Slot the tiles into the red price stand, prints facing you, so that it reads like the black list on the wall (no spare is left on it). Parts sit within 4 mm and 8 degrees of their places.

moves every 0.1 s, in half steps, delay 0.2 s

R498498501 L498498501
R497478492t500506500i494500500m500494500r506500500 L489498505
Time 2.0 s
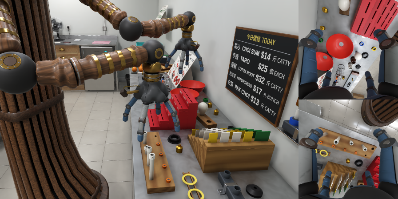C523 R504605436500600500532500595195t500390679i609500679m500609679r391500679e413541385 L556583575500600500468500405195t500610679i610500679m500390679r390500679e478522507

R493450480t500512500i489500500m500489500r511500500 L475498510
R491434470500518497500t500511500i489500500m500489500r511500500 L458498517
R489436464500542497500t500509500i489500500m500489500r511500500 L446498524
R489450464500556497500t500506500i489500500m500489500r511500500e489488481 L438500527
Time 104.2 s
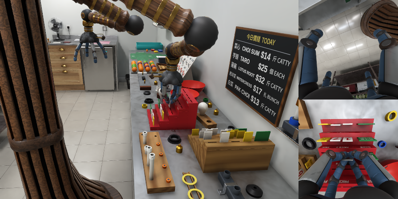C523 R532620528499600499564501577005t500487678i512499678m499511679r487500678e542518430 L397583628500600500550500413195t500610679i610500679m500390679r390500679e478522566

Rt500498499i502501499m500502499r498500499
R497494500t500498499i502501499m501502499r498499499
R497482500t500494500i508501500m501508500r494499500
R499468498t500487501i515501501m502516500r487499501
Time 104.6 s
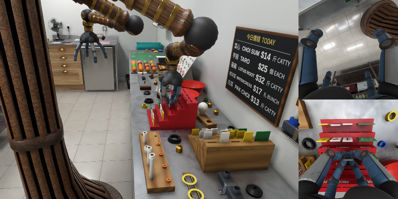C523 R532621528499600499564501577009t500485678i514498678m498513679r484501678e542519430 L397583628500600500550500413195t500610679i610500679m500390679r390500679e478522566

R503456493500502500500t500489501i513501501m501514500r489500501
R505448482500508500500t500494501i508501501m501508501r493500501
R514450454500524500500e503476452
R527454420498540501500e494480419
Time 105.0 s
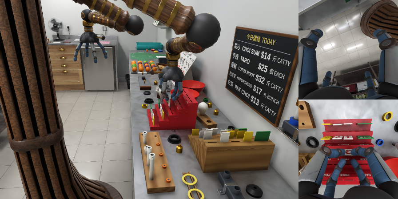C523 R533611527499600499566501575035t500473678i528500679m499528678r473500678e543515427 L397583628500600500550500413195t500610679i610500679m500390679r390500679e478522566

R537460396500550500500e479490395
R539468385500556500500e468494385
R540476379500560500500e459494387
R541480381498560501500e453496391
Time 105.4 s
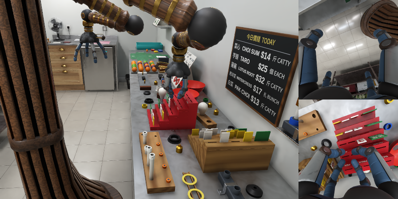C523 R539603509499600500586501552035t500473679i528500679m500528679r473500679e541512411 L397583628500600500550500413195t500610679i610500679m500390679r390500679e478521566

R542482382497560500500e447498398
R542486382497560500500e443500408
R539490382499560498500e438498412
R541494381499560498500e435498418
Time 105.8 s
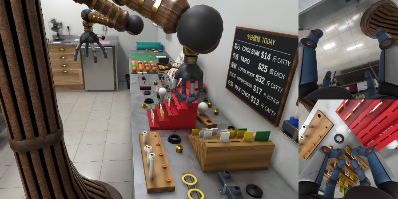C523 R549599483499600500600501508035t500473679i528500679m500528679r473500679e530511385 L397583628500600500550500413195t500610679i610500679m500390679r390500679e478521566

R541498381499560498500e434502431
R540502384498558501500e437506442
R535510397498552501500e443510454
R529518413499544498500e456510470
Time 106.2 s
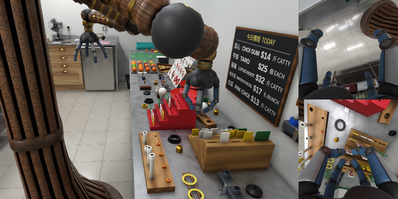C523 R558599456500600501593500462035t500473679i528500679m500528679r473500679e515511366 L397582628500600500550500413195t500610679i610500679m500390679r390500679e478521566

R518524443499530498500
R508524470499516498500
R502514489t500499500
hold
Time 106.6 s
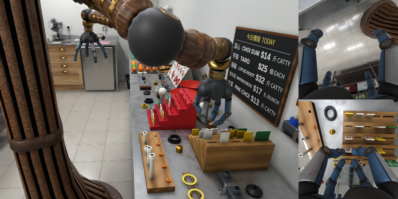C523 R565603440499600501578501437035t500473679i528500679m500528679r473500679e503513357 L397582628500600500550500413195t500610679i610500679m500390679r390500679e478521566

R497498502
hold
hold
hold
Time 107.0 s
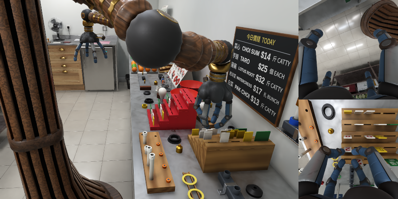C523 R565605439500600500577500437036t500472679i528500679m500528679r473500679e502515357 L397583628500600500550500413195t500610679i610500679m500390679r390500679e478521566

R496514501t500505500i495500500m500494500r505500500
R494532502
R494544502t500505500i495500500m500494500r505500500
R496546501t500505500i494500500m500494499r505500500
R497538500t500505500i494500500m500494500r505500500e504514512
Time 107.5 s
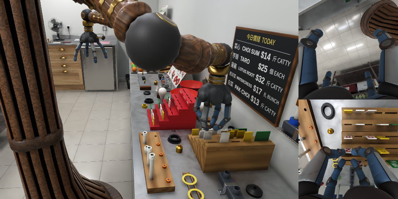C523 R565608439500600500577500437029t500475679i525500679m500524680r476500679e502516358 L397583628500600500550500413195t500610679i610500679m500390679r390500679e478521566

R497526500t500505500i494500500m500494500r505500500
R496514501t500505500i494500500m500494500r505500500
R496504501t500505500i494500499m500494499r505500500
Rt500505500i494500499m500494499r506500500
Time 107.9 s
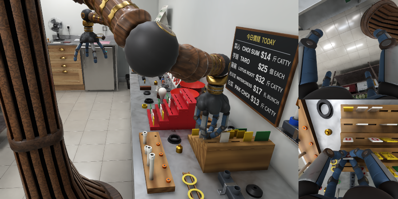C523 R565617439500600500577500437017t500481679i519500679m500518680r481500679e501520360 L397583628500600500550500413195t500610679i610500679m500390679r390500679e478521566

Rt500505499i498500499m500499499r506500499
R498498501t500503499i496500498m501495498r504500498
Rt500506495i489500493m501488493r510500493
R498494501t500510493i483500490m501482489r516499489
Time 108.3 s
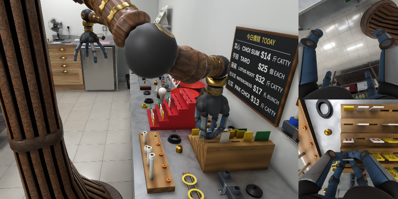C523 R564618439500600500577500437009t500486679i515500680m499514680r485500680e501520360 L397583628500600500550500413195t500610679i610500679m500390679r390500679e478521566

R496488501t500512492i482501489m501481488r517499489
R496478501t500511494i484502491m501483490r515499491
R497470502
R496456505i485503491m501483490r515498491
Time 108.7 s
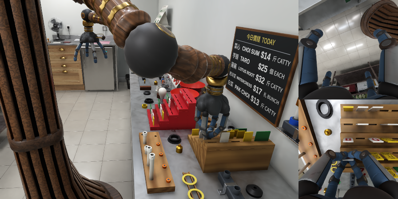C523 R564617439500600500577500437005t500487678i512499678m499512678r487501678e501520360 L397583628500600500550500413195t500610679i610500679m500390679r390500679e478521566

R492444513498494501500
R482442540498478501500e535468507
R469448571500460500500e551466520
R459458595500446500500e564474538
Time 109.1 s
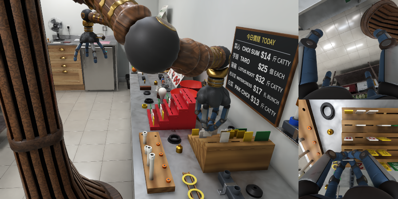C523 R564606441500600500580500440005t500487678i512499678m499512678r487501678e504515359 L397583628500600500550500413195t500610679i610500679m500390679r390500679e478521566

R456468607500438500500e570482554
R453478614500436500500e573486566
R453482614501436502500e575486575
R452488612501436502500i485504491m502483490r515497491e573488583
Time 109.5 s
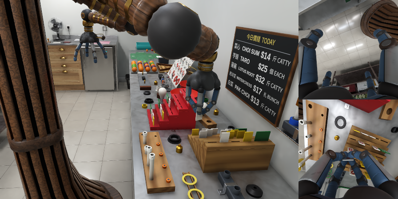C523 R555598462501600500598499478005t500487678i512499678m499512678r487501678e519510369 L397583628500600500550500413195t500610679i610500679m500390679r390500679e478521566

R450492613500434500500
R451496615500434500500
R453500614501436502500
R454508611501438502500e552496608
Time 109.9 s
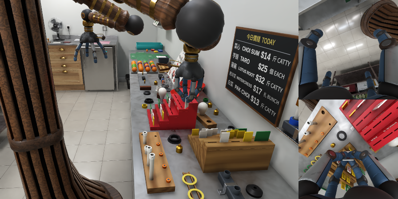C523 R546597484500600499598500521005t500487678i512499678m499512678r487501678e531508383 L397583628500600500550500413195t500610679i610500679m500390679r390500679e478521566

R455514603503442500500e543496606
R464520584502452499500
R472524561502464499500i485505491r515496491
R483526534502478499500
